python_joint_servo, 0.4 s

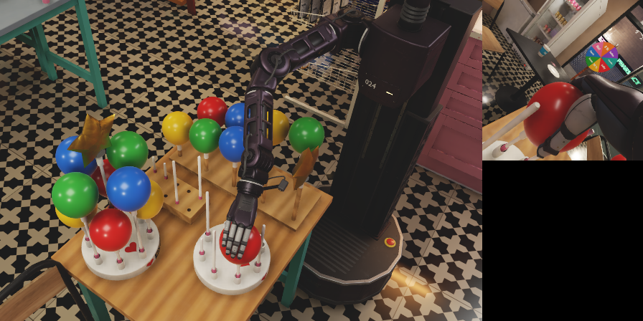R joints 92 14 -118 57 58 -17 49, 719 -9 232, 35 8 -93, 81 47 34, 81, tips 14 -17 100, 18 93 102, 3 89 106, -11 87 103, -24 85 87. Torso joints 690. Base. Camera 1220 364 1204, -53 -41 -74, -65 76 4
arm.servo_j([1.604, 0.248, -2.065, 1.004, 1.017, -0.298, 0.862])
arm.gripper.move(0.081)
arm.move_thumb(0.014, -0.017, 0.100)
arm.move_index(0.018, 0.093, 0.102)
arm.move_middle(0.003, 0.089, 0.106)
arm.move_ring(-0.011, 0.087, 0.103)
arm.move_little(-0.024, 0.085, 0.087)
torso.move(0.690)
base.move(0.000, 0.000, 0.000)

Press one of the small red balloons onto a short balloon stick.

arm.servo_j([1.589, 0.249, -2.057, 0.997, 0.997, -0.294, 0.868])
arm.gripper.move(0.080)
arm.move_thumb(0.011, -0.010, 0.102)
arm.move_index(0.017, 0.083, 0.105)
arm.move_middle(0.003, 0.080, 0.107)
arm.move_ring(-0.010, 0.085, 0.104)
arm.move_little(-0.024, 0.086, 0.087)
